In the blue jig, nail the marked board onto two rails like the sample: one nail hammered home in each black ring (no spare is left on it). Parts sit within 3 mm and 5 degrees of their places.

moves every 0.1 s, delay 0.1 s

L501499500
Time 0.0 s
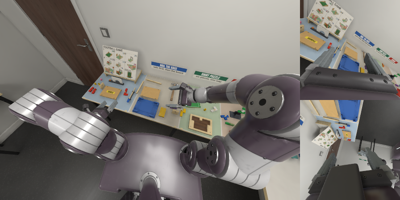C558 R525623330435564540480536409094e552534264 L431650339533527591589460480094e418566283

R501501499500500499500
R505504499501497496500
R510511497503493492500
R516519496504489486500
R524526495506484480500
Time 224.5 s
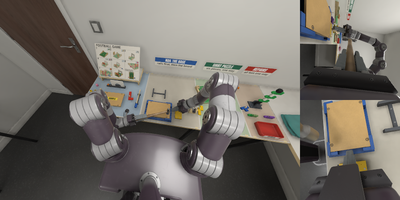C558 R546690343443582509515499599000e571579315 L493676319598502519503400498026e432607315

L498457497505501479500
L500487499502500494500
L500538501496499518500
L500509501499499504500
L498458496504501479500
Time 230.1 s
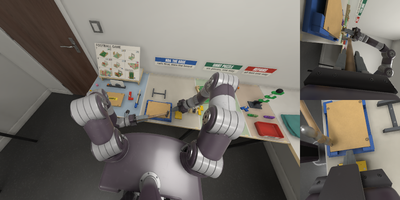C558 R546691343444582509515500599000e571579314 L494664320598494520493400502026e434599315

L499574493495502522500
L500520499499500505500
L498418504506498475500
L501477500501500498500
L500575492495502523500
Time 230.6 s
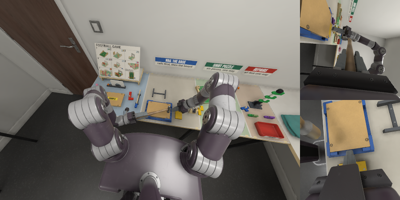C558 R546691343443582509515499599000e571579315 L494666321598496520495400502026e433600316

L500519499498500505500
L498418502505499475500
Re500500501 L501475501502500497500e504481495
L499573494496501522500
L500516498499500504500
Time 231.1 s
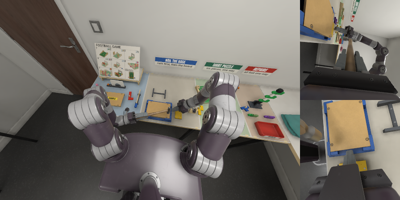C558 R545689343443582509515499599000e570578315 L494677320598509519508400505027e433604316

L498417502505499475500
L501475501501500497500
L499573495495501522500
L500518499499500505500
L498419502505499476500
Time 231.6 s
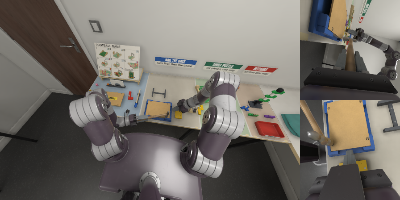C558 R546689343443582509515499599000e571578315 L494675320598503519502400505026e433605316

L501475500501500497500
L499573494495501522500
L501520499499500505500
L499418503506499475500
L501473500502500496500
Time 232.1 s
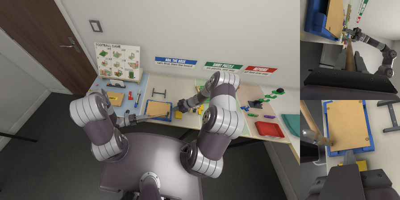C558 R546689343443582509515500599000e571578314 L495663320598495520494400502026e435598314

L498573494495501522500
L499517498498500504500
L498419502505499475500
L501477500501500498500
L499572494496501522500
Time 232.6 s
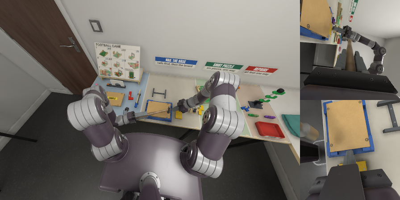C558 R546689343443582509515499599000e571578315 L494665320598497519496400503026e433599315

L500517499499500504500
L498405503506499471500
L497400502506499473500
L497453497504500485500
hold
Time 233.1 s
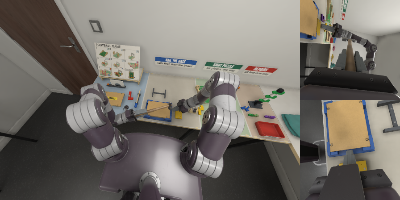C558 R546689343443582509515499599000e571578315 L493650321596481520480402499026e434594315

hold
hold
hold
hold
hold
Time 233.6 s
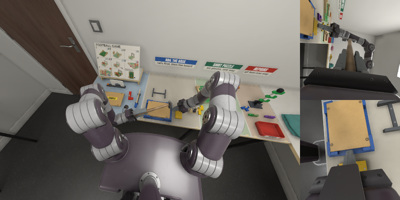C558 R546689343443582509515499599000e571578315 L493650321596480520480402499026e434593314

L501500500499500498500
L502514500498501502500
L505577499494501522500
L502619496492501536500
L501528497498500508500
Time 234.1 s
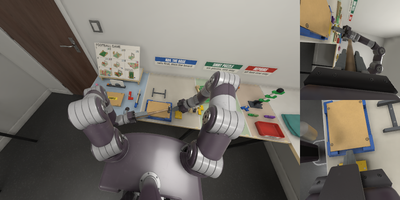C558 R546689343443582509515499599000e571578315 L494678320598509518508401507027e434605316

L499418501505499475500
L501477500501500498500
L499576494495502523500
L499518499499500504500
L498418504505498475500
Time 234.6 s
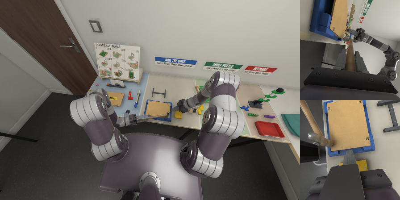C558 R546689343443582509515499599000e571578315 L495676320598502518501400506026e433607316

L501476502501499498500
L500574493496502523500
L500519499499500505500
L498419504505498475500
L501475500501500497500
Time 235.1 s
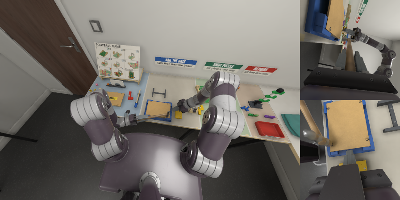C558 R546689343443582509515500599000e571578314 L495664321598494520493400504026e435599315

L499572492495502522500
L500519498499500505500
L498420504505498476500
L501478501501500498500
L499573493496502522500
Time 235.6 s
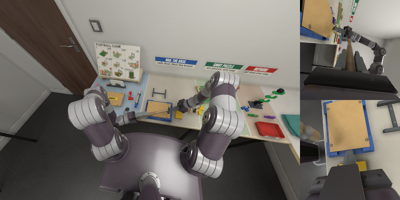C558 R546689343443582509515499599000e571578315 L494666321598497519496400504026e434600316

L500517498499500504500
L498418504505498475500
L501477501501500498500
L499572493495502522500
L500519498498500505500
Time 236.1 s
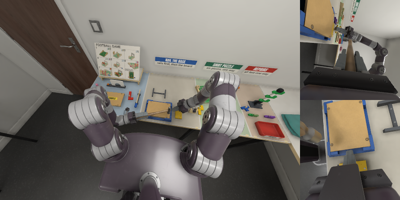C558 R545689343443582509515499599000e570578315 L494678320598509518507401507026e433605317

L498418504505498475500
L501476500502500497500
L500573492496502522500
L500520498498500505500
L498418505505498475500
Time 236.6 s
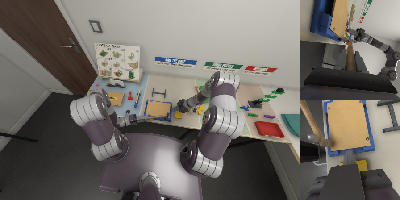C558 R546689343443582509515499599000e571578315 L495676320598503519502400506026e434606316

L501475501501500497500
L499572493495502522500
L500517498499500504500
L497406504506498471500
L497400502506499474500
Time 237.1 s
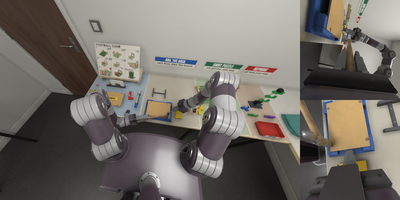C558 R546689343443582509515500599000e572578314 L495662321598492520491400504026e435598315

L497453497503500485500
L498488499
hold
hold
hold
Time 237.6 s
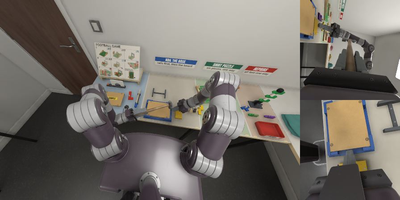C558 R546689343443582509515499599000e571578315 L493651321596480520479402502026e435594315

hold
hold
L500501501
L502515502499501502500
L505578498495502522500
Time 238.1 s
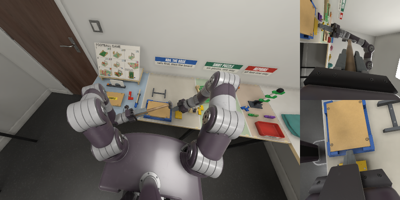C558 R546689343443582509515499599000e571578315 L494654322596482519481402502026e435596316

L501619493493502536500
L500527498498500508500
L498420504505498476500
L502477502501499498500
L500573492495502522500
